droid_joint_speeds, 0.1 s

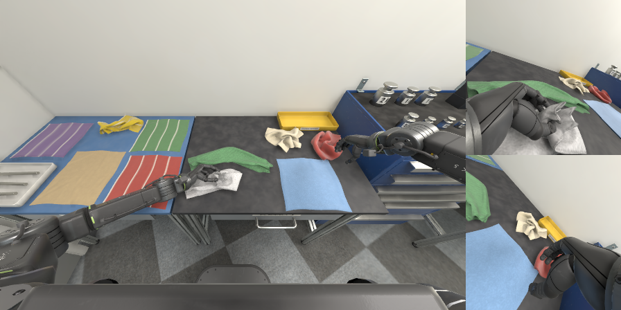R joints 110 85 -122 106 -102 41 -164, 496 -409 953, 0 0 -100, 98 18 0, 44, tips 13 11 104, 18 67 105, 3 68 105, -11 68 102, -23 70 92. L joints 33 51 -70 102 4 -2 122, 480 70 844, 0 -91 -41, -100 -1 0, 27, tips 13 -18 105, 21 -58 107, 5 -58 106, -8 -34 52, -18 -33 47. Torso joints 730. Base. Head 0 50. Camera 130 -1 1395, 64 0 -77, 0 -100 0

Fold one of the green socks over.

[0.00, 0.00, 0.00, 0.00, 0.00, 0.00, 0.00, 0.45, 0.000, 0.000, 0.000, 0.000, 0.000, 0.000, 0.000, 0.000, 0.000, 0.000, 0.000, 0.000, 0.000, 0.000, 0.000, -0.01, 0.00, 0.01, -0.02, 0.00, 0.03, -0.01, 0.39, 0.000, 0.000, 0.000, 0.000, 0.000, 0.000, 0.000, 0.000, 0.000, 0.003, 0.005, 0.015, 0.000, 0.000, 0.000, 0.000, 0.000, 0.000, 0.00, 0.00, 0.00]
